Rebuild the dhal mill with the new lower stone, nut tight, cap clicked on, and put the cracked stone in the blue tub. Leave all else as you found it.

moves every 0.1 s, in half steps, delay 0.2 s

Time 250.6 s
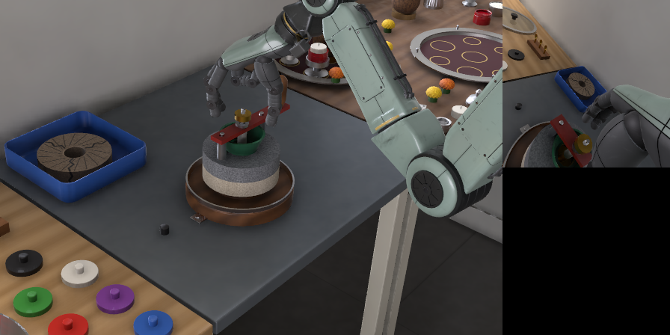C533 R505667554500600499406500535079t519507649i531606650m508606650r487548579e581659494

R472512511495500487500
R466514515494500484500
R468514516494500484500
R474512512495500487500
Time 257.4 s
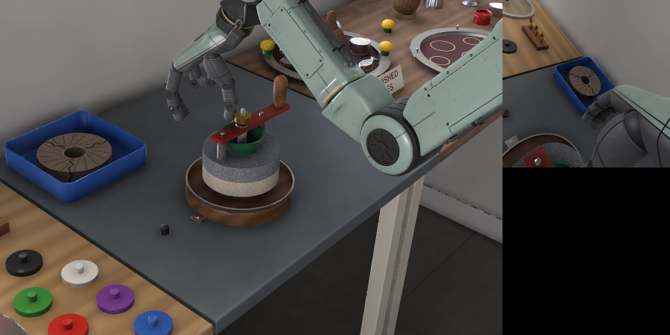C533 R488672560517598494408518535074t518513649i531606650m508606650r487548579e564647504

R509500509t498491499
R511498510t498489499
R514498509t498488499
R515500505t498487499
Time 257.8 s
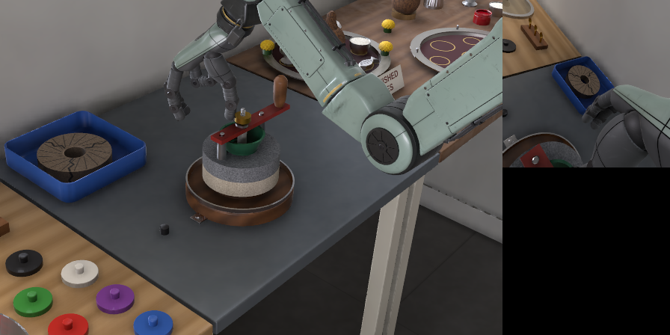C533 R489672562517598494408518535074t519513648i531606650m508606650r487548579e564647505

R516500503t498486499
R515498501t500486499
R514498498t502488500
R513500495t504491500
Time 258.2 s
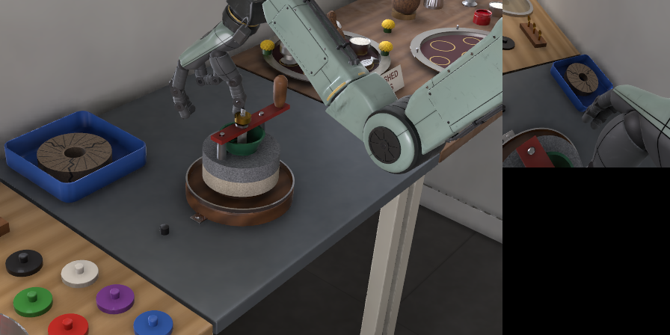C533 R492672564516598494408517534082t515504648i531606650m508606650r487548579e565648505

R513500495t505494500
R512500494t506497500
R511500492t507499500
R510498489t506501500
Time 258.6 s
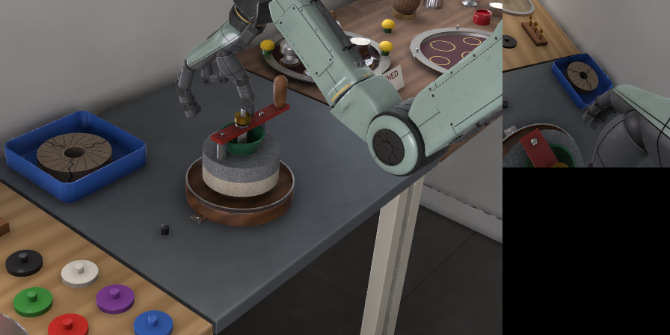C533 R494672563516598494408518534087t516499648i531606650m508606650r487548579e567649505

R510498489t506502500
R506500487t506503501
R504500487t506504501
R503500486t506505501
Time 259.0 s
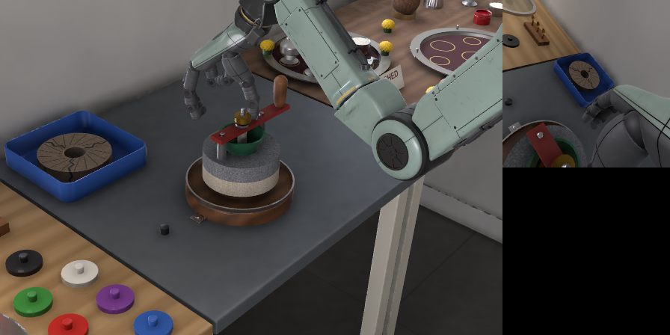C533 R496672562516598494408518534085t518501648i531606650m508606650r487548579e568650504

R501500485t506505500
R498500486t506506500
R496500485t506506500
R494500486t505507501
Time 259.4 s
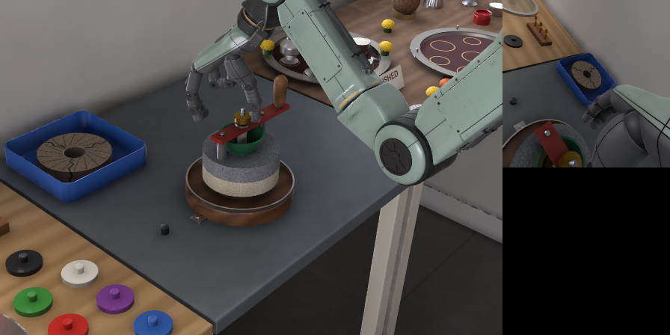C533 R497672559517598494408518534084t519502648i531606650m508606650r487548579e569651502

R491498487t505508501
R490498488t504509501
R489500490t503510501
R486500491t501510501
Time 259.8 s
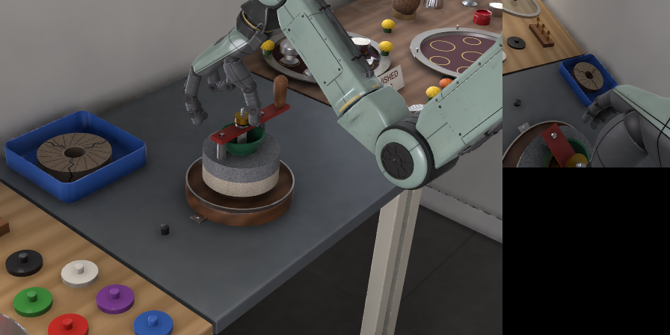C533 R496672557517598494408518534084t523503648i531606650m508606650r487548579e569652501

R486498493t500511501
R485498495t499512500
R482498496
R482498500t498513500
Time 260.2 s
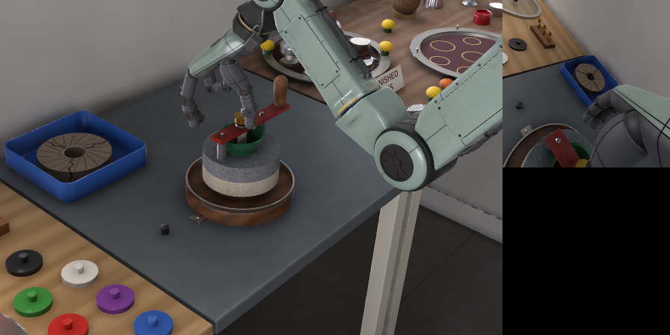C533 R494672555517598494408518535081t524506649i531606650m508606650r487548579e568652500

R485500504t496509500
R487500505t494507500
R488498506t493505500
R489498508t493500500
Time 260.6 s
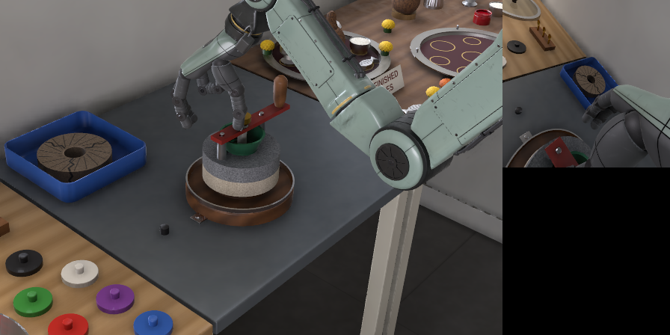C533 R491672554517598494408518535073t524514649i531606650m508606650r487548579e566651500

R491498509t493498500
R493500510t493497500
R494500513t492496499
R495498515t491496499
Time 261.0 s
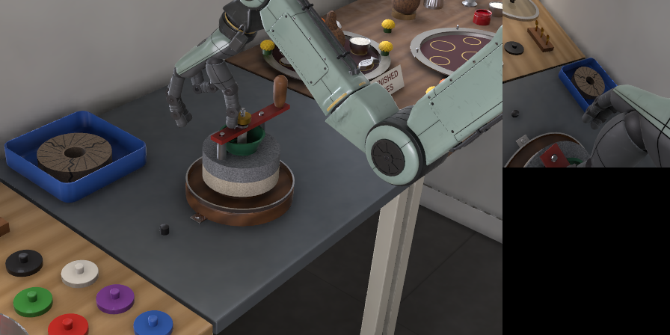C533 R489672555517598493408518535075t523512649i531606650m508606650r487548579e565650501

R497498516
R500498518t490496499
R502498519t488497499
R504498520t486498498
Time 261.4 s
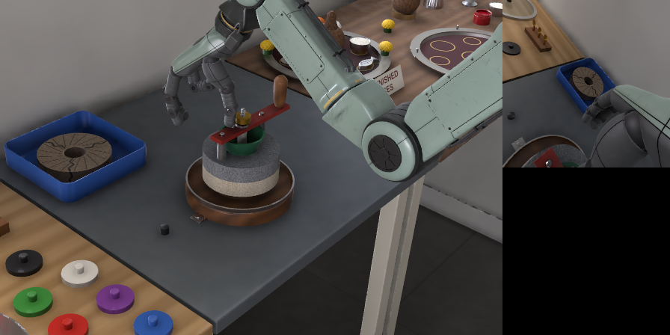C533 R488672557517598493408518536079t525508649i531606650m508606650r487548579e564648502

R506498521t483498498
R509498522t481499498
R501500503500500500500t479499498
R499498502500498500500t476499498
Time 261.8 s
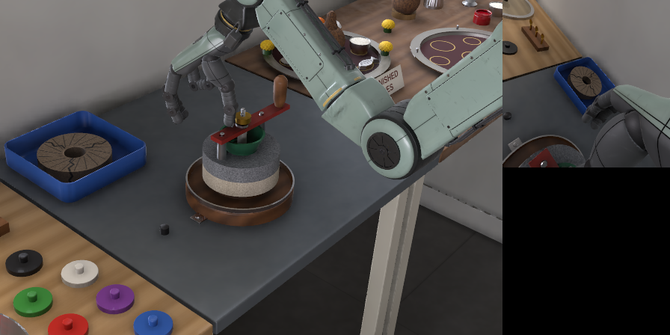C533 R488672559516598493409518537080t528507648i531606650m508606650r487548579e564648503

Rt478499498
R504498511t479500498
Rt479500498
Rt479500497
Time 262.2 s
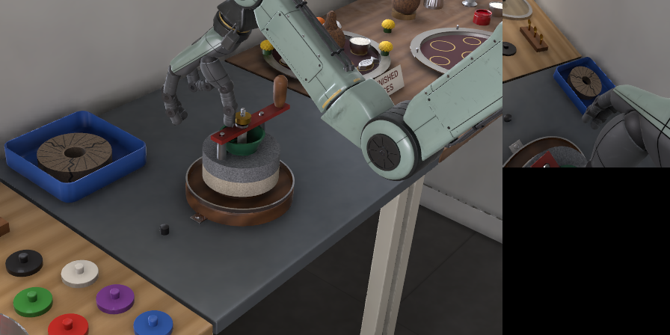C533 R487672557516598493409518538081t522506649i531606650m508606650r487548579e564648502

R505494513500492500500t479501497
R500480513t478501497
R498462513
R501458507500494500500
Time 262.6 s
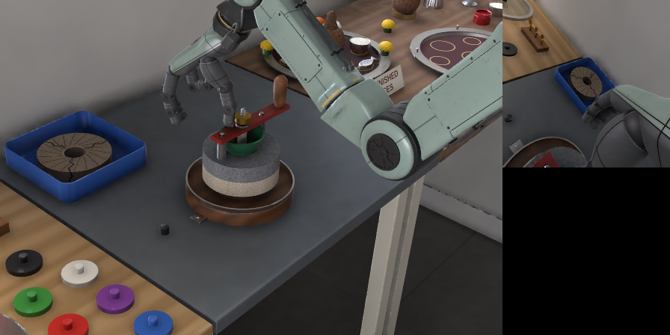C533 R487669558516598493409518537078t507509647i531606650m508606650r487548579e563648503

R504464497501492503500t509501501i500498500m500499500
R520472487501488507500t517505503i500494500m500495500
R541480484504482511500t516508502i500491500m500492500
R561488485505476513500t509511501i500490500m500489500
